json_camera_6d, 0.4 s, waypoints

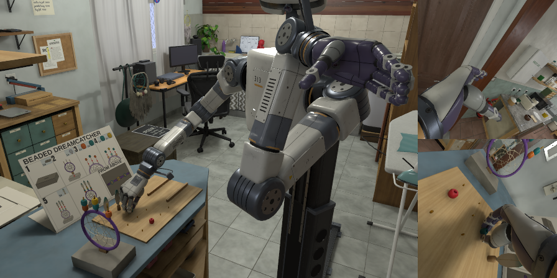R -312 276 1289, -29 87 39, -44 24 -86, 13, tips 14 30 125, 24 58 126, 7 57 126, -10 40 66, -22 38 59. L 191 -77 432, -38 62 -69, -89 -4 45, 96, tips 15 12 123, 21 -106 124, 4 -106 125, -13 -107 122, -28 -104 102. Base. Camera 1620, -1 -92 -39
{"right": {"position": [-0.312, 0.276, 1.289], "rotation": [0.846, 0.427, -0.318, -0.445, 0.239, -0.863], "gripper": 0.013, "thumb": [0.014, 0.030, 0.125], "index": [0.024, 0.058, 0.126], "middle": [0.007, 0.057, 0.126], "ring": [-0.010, 0.040, 0.066], "little": [-0.022, 0.038, 0.059]}, "left": {"position": [0.191, -0.077, 0.432], "rotation": [-0.243, -0.787, -0.567, -0.894, -0.044, 0.445], "gripper": 0.096, "thumb": [0.015, 0.012, 0.123], "index": [0.021, -0.106, 0.124], "middle": [0.004, -0.106, 0.125], "ring": [-0.013, -0.107, 0.122], "little": [-0.028, -0.104, 0.102]}, "base": [0.000, 0.000, 0.000]}

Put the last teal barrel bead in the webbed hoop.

{"right": {"position": [-0.312, 0.271, 1.286], "rotation": [0.847, 0.426, -0.319, -0.445, 0.239, -0.863], "gripper": 0.000, "thumb": [0.016, 0.045, 0.121], "index": [0.023, 0.053, 0.124], "middle": [0.006, 0.053, 0.123], "ring": [-0.010, 0.040, 0.061], "little": [-0.020, 0.040, 0.056]}, "left": {"position": [0.190, -0.078, 0.432], "rotation": [-0.244, -0.787, -0.567, -0.894, -0.044, 0.445], "gripper": 0.096, "thumb": [0.015, 0.012, 0.123], "index": [0.021, -0.106, 0.124], "middle": [0.004, -0.106, 0.125], "ring": [-0.013, -0.107, 0.122], "little": [-0.028, -0.104, 0.102]}, "base": [0.000, 0.000, 0.000]}
